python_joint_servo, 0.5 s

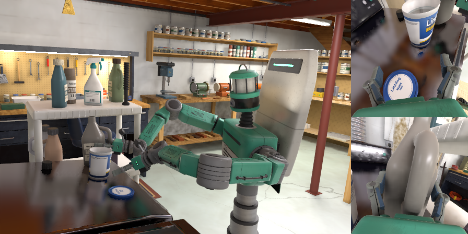R joints 111 16 48 87 2 68 131, 767 -154 179, 99 -5 11, -5 -100 -3, 94. L joints 106 41 76 113 43 46 68, 623 115 139, 77 -39 -50, -47 -88 -5, 116. Torso joints 241. Base. Camera 535 1350 629, -11 -97 -20, -99 10 5
right.servo_j([1.931, 0.282, 0.836, 1.522, 0.033, 1.194, 2.278])
right.gripper.move(0.094)
left.servo_j([1.843, 0.707, 1.321, 1.970, 0.755, 0.803, 1.185])
left.gripper.move(0.116)
torso.move(0.241)
base.move(0.000, 0.000, 0.000)

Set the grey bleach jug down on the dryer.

right.servo_j([1.911, 0.275, 0.834, 1.510, 0.026, 1.196, 2.289])
right.gripper.move(0.084)
left.servo_j([1.949, 0.791, 1.266, 2.059, 1.063, 1.014, 1.104])
